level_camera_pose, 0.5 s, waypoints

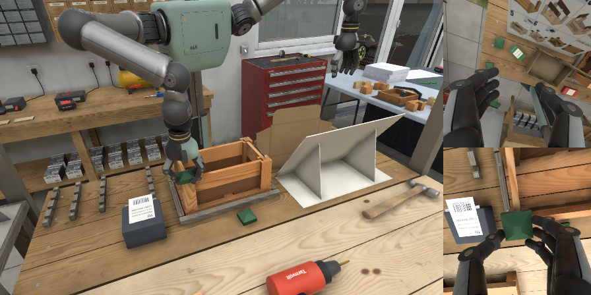R -131 466 615, -3 99 12, 96 0 29, 45, tips 0 -29 145, 23 32 146, 0 33 147, -23 21 145. L 469 268 1014, 0 100 0, -82 0 -58, 64, tips 0 42 145, 23 -40 147, 0 -40 147, -23 -40 147. Base. Camera 1498, -2 51 86, 100 4 0
R467617404497599512596500529045t500500500i500500500m500500500r500500500 L617567504500600500418500442064t500500500i500500500m500500500r500500500 B500500500

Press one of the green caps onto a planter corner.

R467619404497599512595500530030t500512497i500490498m500489498 L618567503500600500418500442063
